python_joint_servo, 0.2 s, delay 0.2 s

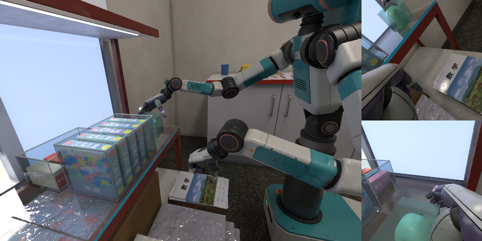R joints 68 6 -39 59 52 -53 38, 753 75 372, -9 67 -74, 100 6 -6, 93, tips 15 -26 114, 21 116 111, 4 116 116, -13 117 112, -28 110 92. L joints 0 39 7 120 49 -67 -12, 454 299 247, 0 0 -100, -90 43 0, 34, tips 15 -11 122, 15 -84 123, 6 -36 87, -9 -32 79, -18 -33 70. Torso joints 188. Camera 383 774 635, 27 -90 -35, -96 -27 -4
right.servo_j([1.185, 0.104, -0.686, 1.026, 0.907, -0.930, 0.664])
right.gripper.move(0.093)
right.move_thumb(0.015, -0.026, 0.114)
right.move_index(0.021, 0.116, 0.111)
right.move_middle(0.004, 0.116, 0.116)
right.move_ring(-0.013, 0.117, 0.112)
right.move_little(-0.028, 0.110, 0.092)
left.servo_j([-0.005, 0.689, 0.114, 2.093, 0.848, -1.168, -0.209])
left.gripper.move(0.034)
left.move_thumb(0.015, -0.011, 0.122)
left.move_index(0.015, -0.084, 0.123)
left.move_middle(0.006, -0.036, 0.087)
left.move_ring(-0.009, -0.032, 0.079)
left.move_little(-0.018, -0.033, 0.070)
torso.move(0.188)

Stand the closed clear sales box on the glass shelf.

right.servo_j([1.202, 0.143, -0.665, 1.070, 0.930, -0.982, 0.665])
right.move_thumb(0.015, -0.024, 0.116)
right.move_index(0.021, 0.117, 0.111)
right.move_middle(0.004, 0.117, 0.116)
right.move_ring(-0.013, 0.118, 0.111)
right.move_little(-0.028, 0.113, 0.090)
left.move_middle(0.006, -0.037, 0.086)
left.move_ring(-0.009, -0.032, 0.078)
left.move_little(-0.018, -0.033, 0.071)
